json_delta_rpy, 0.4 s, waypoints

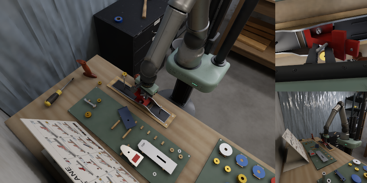R 408 -43 859, 0 -5 -100, -7 -100 5, 14. Base. Camera 846 237 1639, -46 -34 -82, -62 78 3

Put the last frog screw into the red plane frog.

{"arm": {"position": {"x": 0.0, "y": 1.5, "z": 26.3}, "rotation": {"roll": -0.3, "pitch": 0.3, "yaw": 0.0}}, "base": {"forward": 0.0, "left": 0.5, "turn_left": 0.0}}
